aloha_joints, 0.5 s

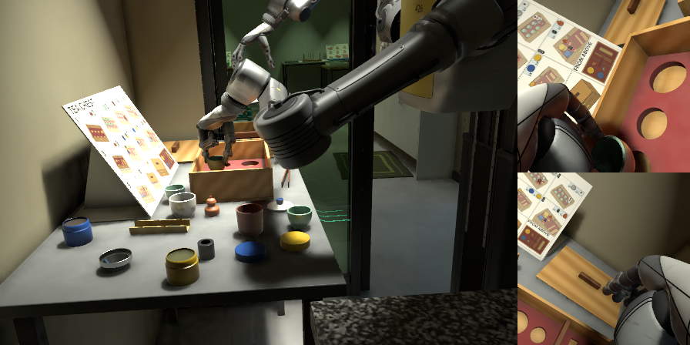R joints 12 133 -31 132 84 -21 48, 486 -492 284, 0 0 -100, 100 0 0, 104, tips 9 -10 133, 25 112 135, 7 113 135, -11 113 131. L joints 59 20 -69 106 27 -84 53, 603 -91 81, 10 15 -98, -83 56 0, 29, tips 13 -19 134, 16 -79 135, 7 -48 68, -11 -47 60. Torso joints 706. Base. Camera 489 986 372, 0 -95 -30, -100 1 -5
[1.033, 0.348, -1.204, 1.846, 0.464, -1.459, 0.932, 0.28, 0.013, -0.019, 0.134, 0.016, -0.079, 0.135, 0.007, -0.048, 0.068, -0.011, -0.047, 0.060, 0.211, 2.324, -0.540, 2.306, 1.457, -0.373, 0.840, 1.00, 0.009, -0.010, 0.133, 0.025, 0.112, 0.135, 0.007, 0.113, 0.135, -0.011, 0.113, 0.131, 0.706, 0.000, 0.000, 0.000]

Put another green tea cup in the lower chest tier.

[0.991, 0.341, -1.252, 1.798, 0.410, -1.393, 0.943, 0.13, 0.014, -0.032, 0.132, 0.017, -0.067, 0.133, 0.007, -0.048, 0.068, -0.011, -0.047, 0.060, 0.211, 2.324, -0.542, 2.306, 1.454, -0.372, 0.843, 1.00, 0.009, -0.010, 0.133, 0.025, 0.112, 0.135, 0.007, 0.113, 0.135, -0.011, 0.113, 0.131, 0.706, 0.000, 0.000, 0.000]
